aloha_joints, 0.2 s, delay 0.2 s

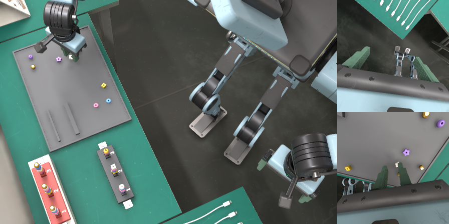R joints 141 78 -117 110 -89 81 -154, 445 -437 851, 1 1 -100, 10 -99 0, 26. L joints 7 133 40 114 128 -81 45, 426 284 1056, 0 0 -100, 0 -100 0, 110. Torso joints 352. Base. Camera 833 216 2099, -32 -22 -92, -64 76 4
[0.120, 2.315, 0.693, 1.998, 2.236, -1.417, 0.785, 1.00, 2.458, 1.358, -2.039, 1.927, -1.547, 1.416, -2.694, 0.24, 0.352, 0.000, 0.000, 0.000]

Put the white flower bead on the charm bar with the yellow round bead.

[0.120, 2.315, 0.693, 1.998, 2.236, -1.418, 0.786, 1.00, 2.438, 1.395, -2.044, 1.924, -1.572, 1.407, -2.740, 0.24, 0.352, 0.000, 0.000, 0.000]
